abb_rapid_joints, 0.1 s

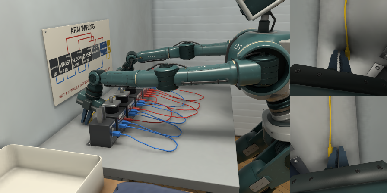R joints 85 11 -92 27 -99 63 -71, 730 -215 19, 39 -4 -92, 92 1 39, 6. L joints 84 9 -88 23 -103 65 -73, 728 219 17, 36 6 -93, -93 0 -36, 8. Torso joints 294. Base. Camera 185 1121 483, 27 -90 -34, -96 -27 -3
T_ROB_R: MoveAbsJ [84.8,10.9,-92.0,26.5,-99.2,63.0,-71.3], vmax, fine, tool0;
T_ROB_R: g_MoveTo 5.9;
T_ROB_L: MoveAbsJ [84.0,9.5,-87.8,23.4,-102.6,65.4,-72.9], vmax, fine, tool0;
T_ROB_L: g_MoveTo 7.8;
Set_torso [294.2];
Set_base [0.0,0.0,0.0];

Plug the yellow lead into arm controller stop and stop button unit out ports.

T_ROB_R: MoveAbsJ [86.8,10.7,-91.8,26.6,-98.1,68.3,-71.5], vmax, fine, tool0;
T_ROB_R: g_MoveTo 19.8;
T_ROB_L: MoveAbsJ [86.0,9.5,-87.7,24.2,-101.7,71.0,-72.7], vmax, fine, tool0;
T_ROB_L: g_MoveTo 20.7;
Set_base [0.0,0.1,0.0];
